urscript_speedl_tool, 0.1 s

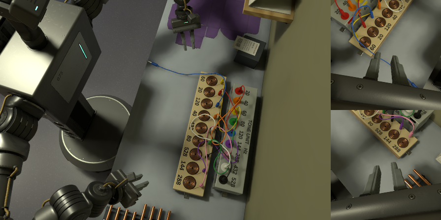R -77 921 97, 54 78 32, 66 -16 -73, 23. L 102 921 642, 19 79 -58, -98 13 -15, 23. Base. Camera 1138, 0 93 36, 100 0 0

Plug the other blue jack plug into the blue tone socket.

speedl(in_tool([0.005, -0.002, 0.001, 0.00, 0.00, 0.00]), a=5) # right
rq_move(203) # right
speedl(in_tool([0.000, 0.000, 0.000, 0.00, 0.00, 0.00]), a=5) # left
rq_move(203) # left
set_base([0.000, 0.000, 0.54])
